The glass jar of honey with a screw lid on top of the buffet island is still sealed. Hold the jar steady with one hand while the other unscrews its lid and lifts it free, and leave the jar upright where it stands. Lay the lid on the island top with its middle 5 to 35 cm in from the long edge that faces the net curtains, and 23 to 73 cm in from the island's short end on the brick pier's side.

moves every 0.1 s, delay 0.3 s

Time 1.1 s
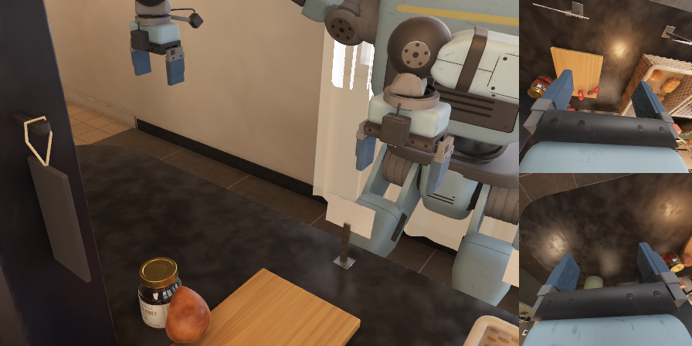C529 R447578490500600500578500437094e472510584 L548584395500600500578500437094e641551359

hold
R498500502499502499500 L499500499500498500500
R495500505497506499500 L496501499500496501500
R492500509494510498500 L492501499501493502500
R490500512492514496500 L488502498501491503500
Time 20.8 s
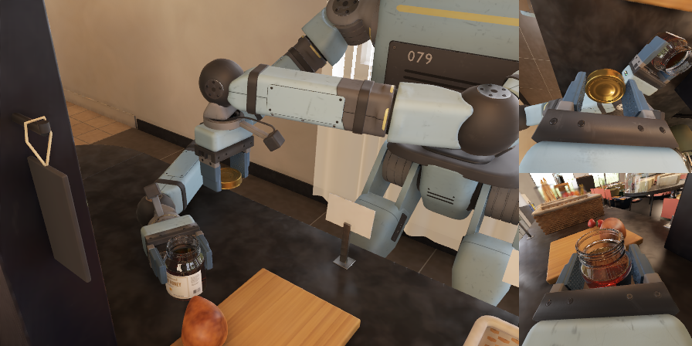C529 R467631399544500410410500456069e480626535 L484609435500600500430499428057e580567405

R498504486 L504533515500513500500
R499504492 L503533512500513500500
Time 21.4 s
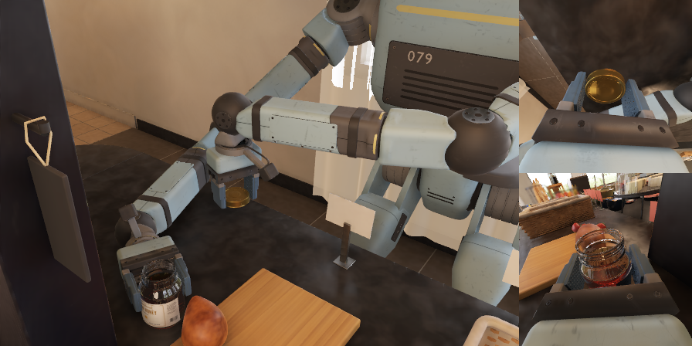C529 R461633386543500410410500457069e482622519 L488629448500600500411500454057e580578409

L501517501
L500510500
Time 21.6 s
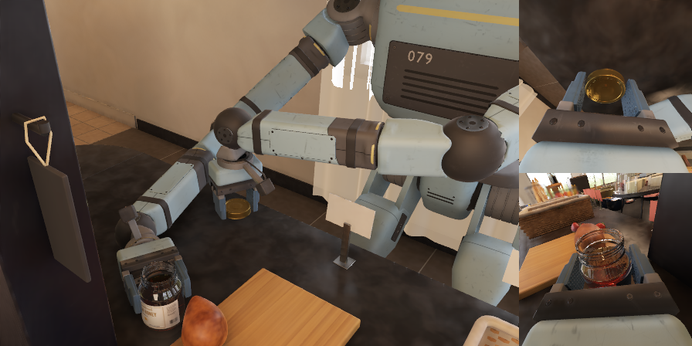C529 R461633386543500410410500457069e482622518 L488637449500600500408500461057e580582411

L500506500
L500504500
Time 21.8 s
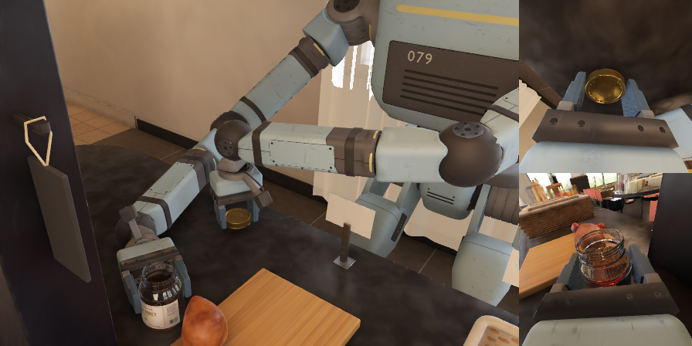C529 R461633386543500410410500457069e482622519 L488643450500600500407501464057e580585412

L500502500
hold
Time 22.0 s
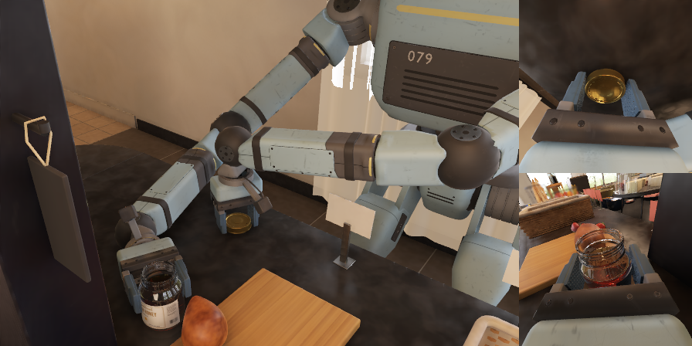C529 R461633386543500410410500457069e482622519 L488645450500600500407500464057e580586412

hold
R500500500500500500525 L501501500500500500527
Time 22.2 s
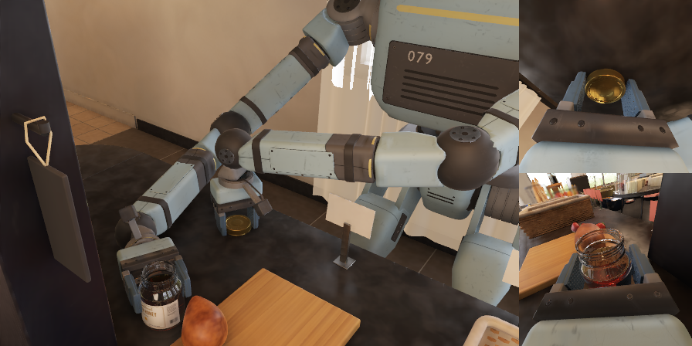C529 R461633386543500410410500457069e482622519 L488646450500600500407500464057e580586413

hold
hold
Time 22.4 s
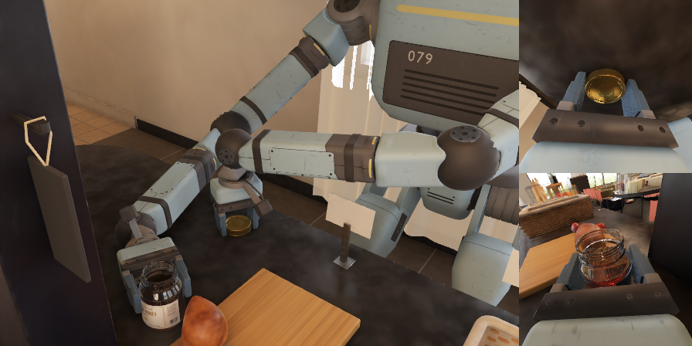C529 R461633386543500410410500457069e482622519 L488646450500600500407500464057e580586413

hold
hold
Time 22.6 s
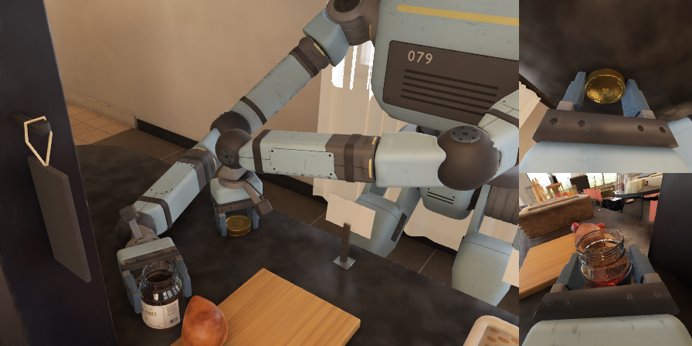C529 R461633386543500410410500457069e482622519 L488646450500600500407500464057e580586413

hold
L500496500500500500509
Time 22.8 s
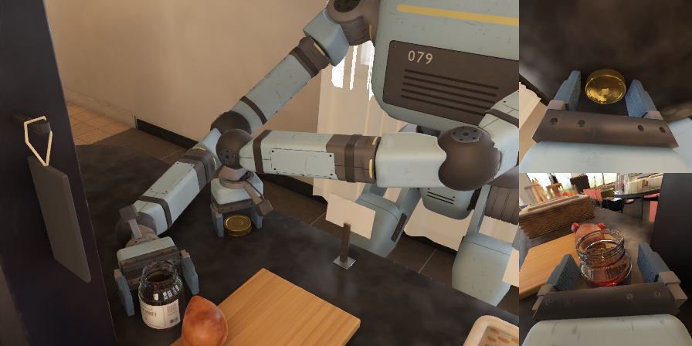C529 R461633386543500410410500457094e482622519 L488647450500600500407500464083e580586412

L500489500
R498500504 L500478500
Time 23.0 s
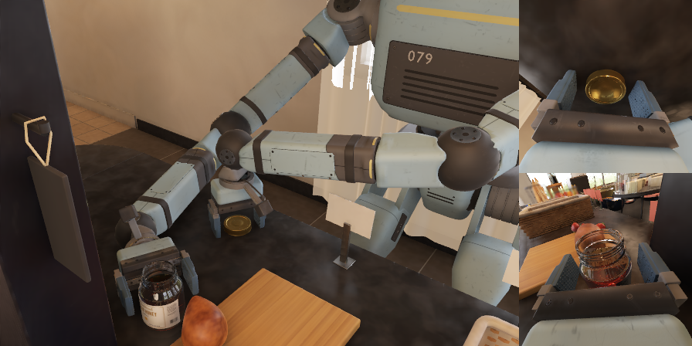C529 R461633386543500410410500457094e482622519 L488647450500600500407500464084e580586413

R494499511 L500465500
R489496520 L499455500
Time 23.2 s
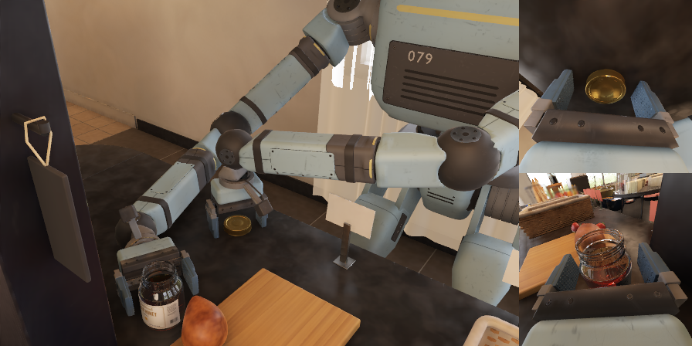C529 R461633386543500410410500457094e482622519 L488646450500600500407500464093e580586412

R485494528 L500451500
R484491533 L500454501
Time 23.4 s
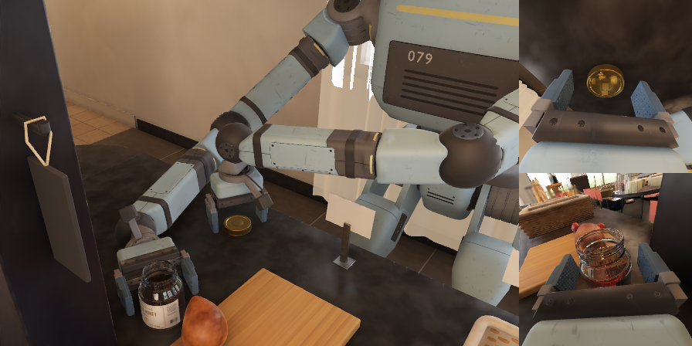C529 R461633387543500410410500457094e482623519 L488642450500600500407500464093e580584411

R484488533 L500461501
R484484531e487491530 L500473500
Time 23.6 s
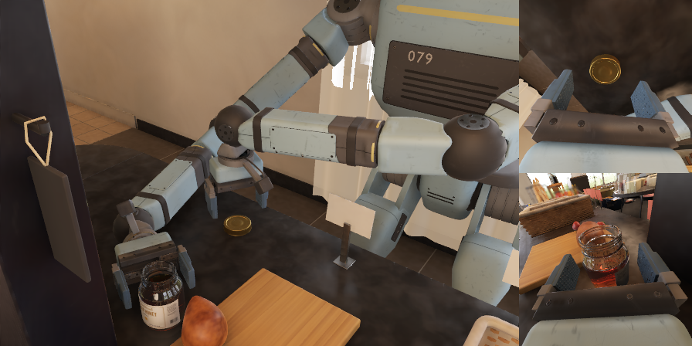C529 R459633391543500410410500457094e480623523 L488632450500600500407500464093e580579410

R485481529 L500489500
R488481524
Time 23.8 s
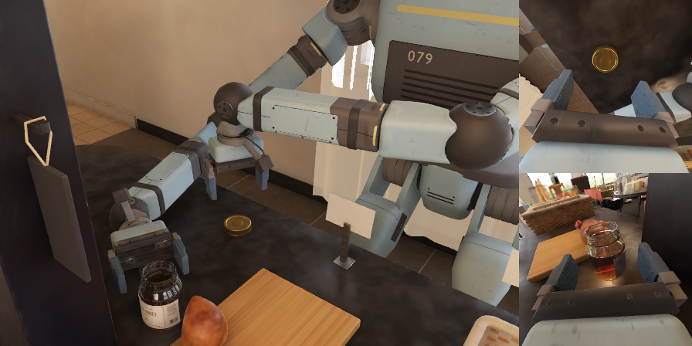C529 R455631398543500410410500457094e478623530 L488621450500600500407500464093e579573408

R492486515 L500501500
R496492507
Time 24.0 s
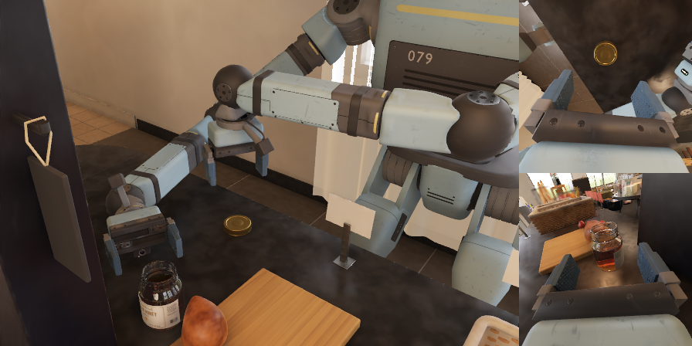C529 R452627405543500410410500457094e475621537 L488615450500600500407500464093e579570408

R499497502
hold
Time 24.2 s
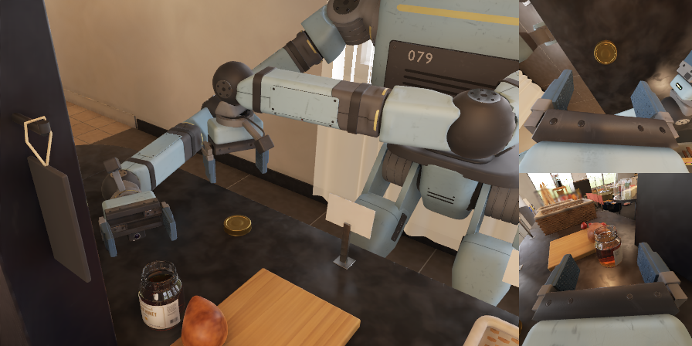C529 R449623411543500410410500457094e473619542 L488614450500600500407500464093e579570408

hold
R500500500
